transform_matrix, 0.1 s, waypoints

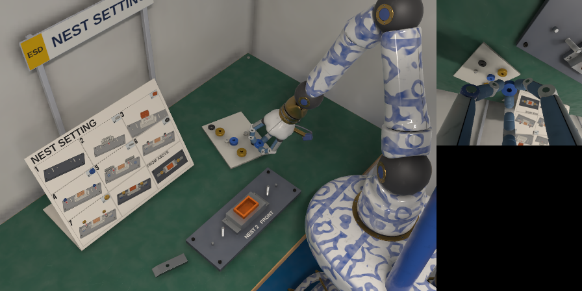R 469 -18 107, 41 19 -89, -5 98 19, 21, tips 0 -18 146, 16 10 146, -16 9 146. Base. Camera -119 784 1214, 45 -48 -75, -73 -68 0
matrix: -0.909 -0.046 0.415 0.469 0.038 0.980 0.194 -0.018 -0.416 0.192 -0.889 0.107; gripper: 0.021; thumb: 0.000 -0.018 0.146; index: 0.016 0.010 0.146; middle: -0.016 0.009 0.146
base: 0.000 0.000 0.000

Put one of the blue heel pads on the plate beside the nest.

matrix: -0.996 -0.008 0.091 0.385 -0.003 0.999 0.048 0.013 -0.091 0.048 -0.995 0.087; gripper: 0.006; thumb: 0.000 -0.002 0.138; index: -0.003 -0.002 0.135; middle: 0.003 -0.003 0.134
base: -0.001 0.001 0.000
